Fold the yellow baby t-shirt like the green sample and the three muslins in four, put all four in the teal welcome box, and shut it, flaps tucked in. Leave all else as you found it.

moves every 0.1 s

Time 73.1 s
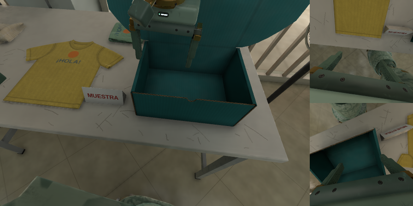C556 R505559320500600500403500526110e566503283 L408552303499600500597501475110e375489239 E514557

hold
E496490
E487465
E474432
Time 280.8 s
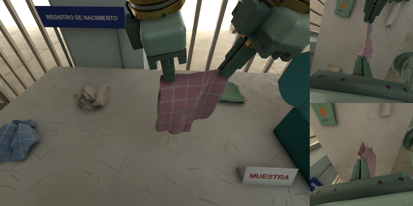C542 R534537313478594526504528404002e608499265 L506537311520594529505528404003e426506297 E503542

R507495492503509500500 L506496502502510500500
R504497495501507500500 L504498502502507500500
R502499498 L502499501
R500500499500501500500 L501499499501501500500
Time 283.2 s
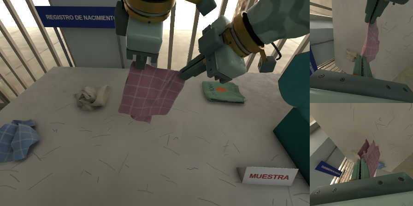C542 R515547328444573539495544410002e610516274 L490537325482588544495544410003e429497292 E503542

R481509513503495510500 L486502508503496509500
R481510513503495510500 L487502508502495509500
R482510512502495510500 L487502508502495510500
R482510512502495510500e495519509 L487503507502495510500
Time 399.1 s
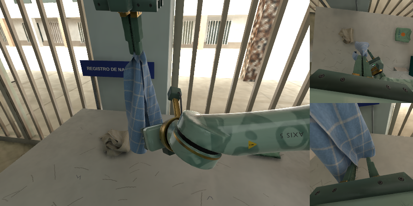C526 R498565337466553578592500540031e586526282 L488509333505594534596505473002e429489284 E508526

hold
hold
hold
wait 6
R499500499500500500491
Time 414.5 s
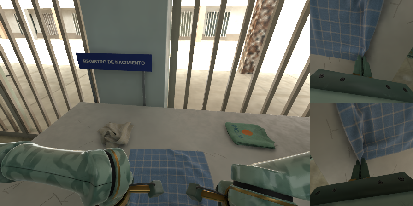C530 R538607289502599514512486598002e602522275 L478606296502599514488514402002e406562298 E507530

E471585
E476572
hold
hold
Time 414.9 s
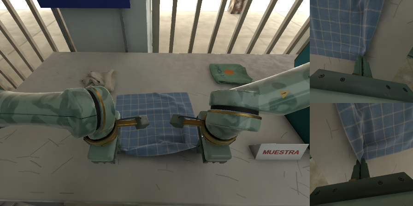C548 R532600296500599514502486599002e597515289 L471600296500599514498514401002e399555292 E500549

hold
hold
hold
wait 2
R500500497 L498500498
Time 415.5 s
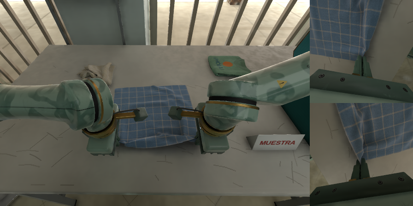C550 R531599296500599514501486599002e596514290 L470599297500599514499514401002e399554291 E500550

R499501495 L496501497499500500500
R499501494 L495501496
R499501494500499501510 L495501496500500500510
R499500495500499501506 L496501496500500500505
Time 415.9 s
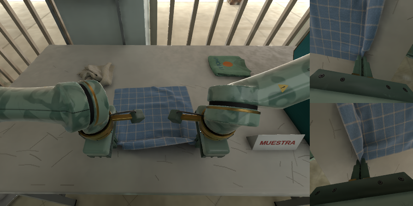C550 R531600294500599514501486599011e596515290 L468600295500599514499514401012e397555290 E500550

R500500496500500500506 L498500496500500500505
hold
R500500498500500500506 L500500498500500500511
R500500497499500500500 L500500497499500500500
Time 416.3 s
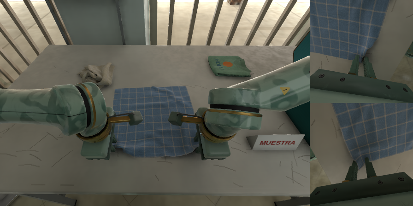C550 R531600293500599514501486599023e596515290 L468600294500599514499514401023e396555290 E500550

R500499495498500500500 L500499495498500500500
R500498493497500500500 L500497493497500500500
R501496493497500500505 L499496491496500500504
R501494494496500500500 L499495493496500500500
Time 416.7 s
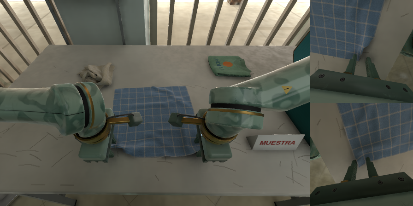C550 R531599291500599510501490599028e596515290 L467599291500600509499509400027e396553290 E500550

R501492497496500500503 L499492496497500500503
R501484500497499500500 L499484499497499501500
R501477503498499500503 L499477502497499501504e500483505
R501475505 L498475504498499500500
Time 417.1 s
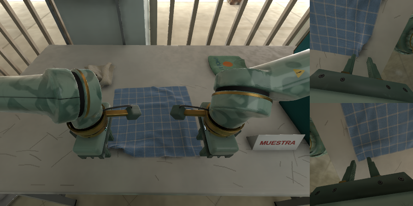C550 R531592291499600506500494600034e598511288 L467592291500600505500505400034e396548291 E500550

R501478507498499500500 L497478506498499500500
R500485510 L498485508
R500492513499499499503 L498492511499499500500
R499496518499498499500 L497496515499498500500
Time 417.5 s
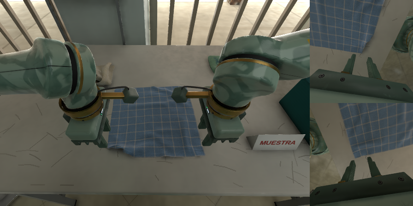C550 R531585295499600504498496600037e599508285 L466585295500600503501503400034e395542291 E500550

R499497522499498500500 L497497518499498500504
R499497527499498500500 L498497522499498500500
R498497531499499500503 L498497526
R497497535499499500500 L497498530500499500500
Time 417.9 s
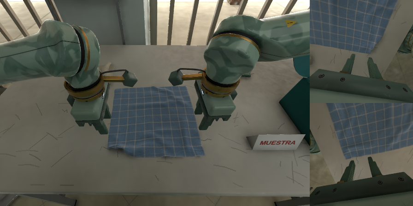C550 R531584307499600501496499600040e597509287 L465584304500600500504500400038e395542291 E500550

R497498536 L497498531500498500500e505506503
R498499530500499500500 L497499526
R499499521500499500500 L498499518500499500503
R499499511 L499499509
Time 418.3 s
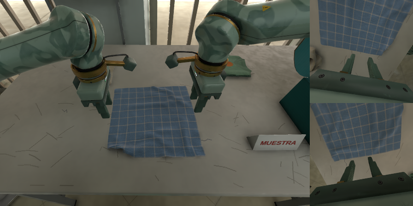C550 R530584320499600500494500600040e593510290 L464584315500600499506499400041e397544292 E500550

hold
hold
hold
hold
hold
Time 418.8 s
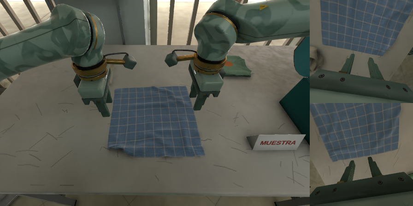C550 R530584321499600500494500600040e593510290 L464584316500600500506500400041e397544292 E500550

R500504500 L501504501
R501509501500501500500 L502509503
R501514503 L503514505
R501517503500502500500 L503516506
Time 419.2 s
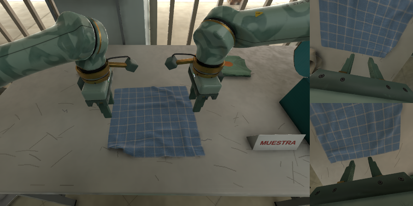C550 R530587321499600500495500600040e592512291 L464588318500600500506500400041e398547293 E500550

R501517502 L502516505
R501515502500502499500e495505504 L501515504
R500513501500502500500 L501513502
R499513500500502500500 L500512500
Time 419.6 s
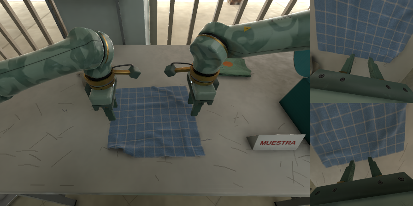C550 R530595323500600500498500600040e591515293 L465595320500600499506500400041e400552292 E500550

R500512499 L501511499
R500510499 L500511500
R500509499 L500509500
R500508500 L500508499
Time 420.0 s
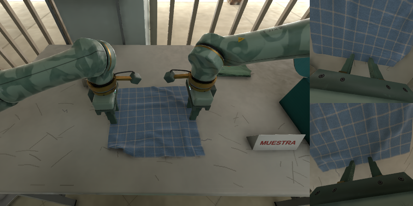C550 R530599322500600500499500600040e591518294 L465599320500600500506500400041e400555292 E500550

R500506500 L500506499
R500503500 L500503499
R500501499 L500501499
hold
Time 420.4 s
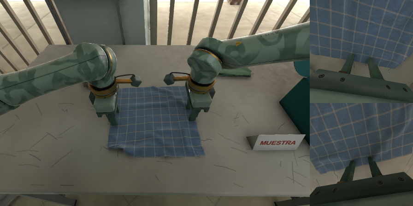C550 R530602323500600500499500600040e590519294 L465602320500600500506500400041e400557291 E500550

hold
hold
R500500500 L500500500
R500501500 L500501500
R500503499 L500502499
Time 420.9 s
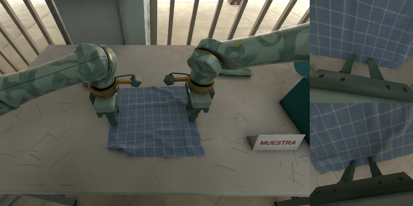C550 R530602323500600500499500600040e590519294 L465602320500600500506500400041e400557291 E500550

R500503499 L500502499
R500503499 L500502500
L500503500500500500497
R500503500500500500490 L500503500500500500490
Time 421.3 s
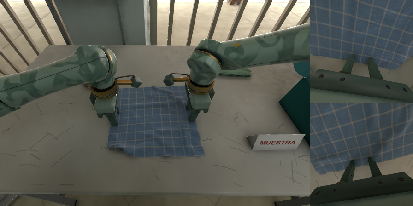C550 R530602323500600500499500600037e590520295 L465603320500600500506500400032e400558291 E500550

R500503500500500500490
R501503500500500500504
L500502500
R500503500501500500490 L500502500500500500493
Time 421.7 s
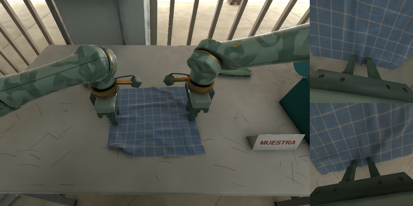C550 R530602323500600500499500600033e590520295 L465603320500600500506500400025e400558291 E500550

R500503500501500500490
R501503500
R501503500500500500503 L500503500
R501502500500500500495 L500503500500500500493
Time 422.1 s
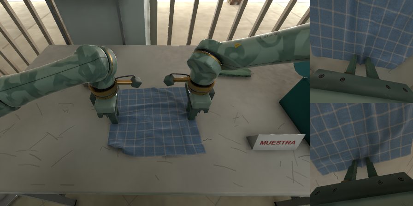C550 R530602323500600500499500600027e590520295 L465603320500600500506500400018e400558291 E500550

R500503500
L500502499
hold
R501503500500500500492 L500502500500500500494
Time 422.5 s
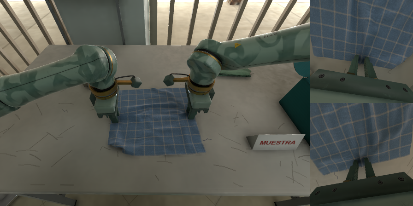C550 R530602323500600500499500600012e590520295 L465603320500600500506500400012e400558291 E500550

hold
L500503500
hold
R500503500500500500496 L500502500500501500495
hold
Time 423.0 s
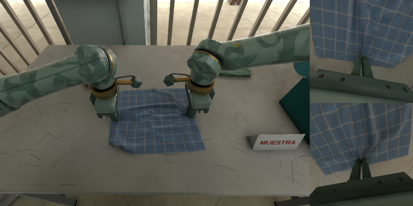C550 R530602323500600500499500600007e590520295 L465603320500600500506500400006e400558291 E500550

L500503500500500500503
hold
L500503500500500500495
hold
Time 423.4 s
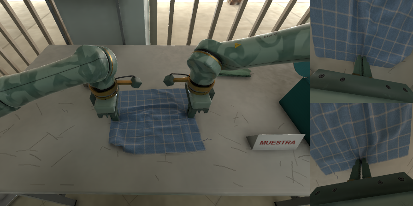C550 R530602323500600500499500600007e590520295 L465603320500600500506500400002e400558291 E500550

hold
L500502500
hold
L500503500
hold
hold
hold
hold
hold
L500502500
hold
hold
L500503500
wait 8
L500502500
hold
L500503500
hold
hold
hold
hold
R500504501
hold
R501503501
hold
hold
R500503500
hold
hold
hold
L500502500
hold
L500503500
hold
R500504500500500500495
hold
hold
R500503500
hold
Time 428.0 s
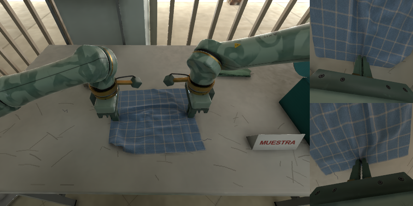C550 R530602323500600500499500600007e590520295 L465603320500600500506500400002e400558291 E500550

hold
hold
L500502500
hold
R501504500
L500503500
R500503500
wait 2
R501498500501500500500 L499497500
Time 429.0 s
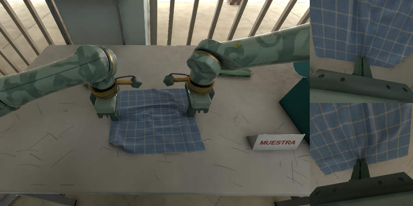C550 R530602323500600500499500600002e590520295 L465602320500600500506500400002e400557291 E500550

R501492500 L499491500501501500500
R500486501502500500500 L500485501
R499483501502500500500 L500483502502502500500
R499483502502501500500 L499483503502503500500
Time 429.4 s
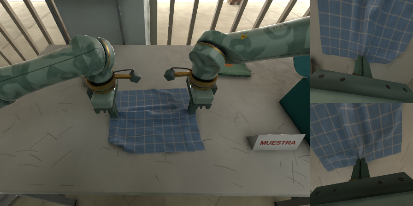C550 R530596323500600503499497600002e591517293 L465596321500600503503503400002e399554292 E500550

R500483502502501500500 L499482504502502500500
R500481502503500500500 L499481504502502500500
R500481502503500500500 L499481505503502500500
R499480503503501500500 L499480505503501500500
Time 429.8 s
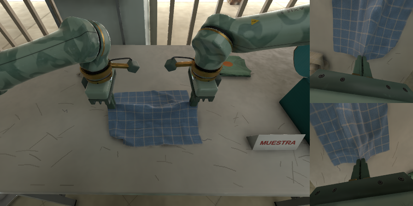C550 R530588324500600507500493600002e592512291 L464588323500600507500507400002e399548293 E500550

R499478504504501500500 L499479506504501500500
R499476505505500500500 L499476507505501500500
R499475506505500500500 L499474508506500500500e501488502
R499474507505500500500 L499474509505500500500
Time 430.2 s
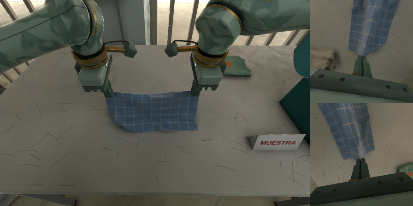C550 R530578327500599514501486599002e592507289 L464577326500599514500514401002e399542293 E500550

R499474509506500500500 L500475510505500500500
R499476510506500500500 L499476511506500500500
R500479510505500500500 L499479511506500500500
R500482511505500500500 L500483513506500500500
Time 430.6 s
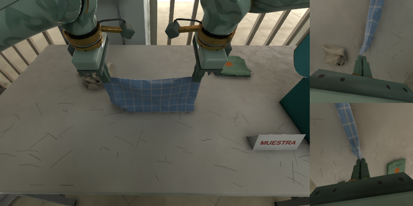C550 R530568332500598522501478598002e592502287 L464567331500598522499522402002e400536294 E500550

R500485512506500500500 L500486514506500500500
R500488513507500500500 L500488515506500500500
R499489514506500500500 L500489515506500500500
R500490516506500500500 L500490517506500500500
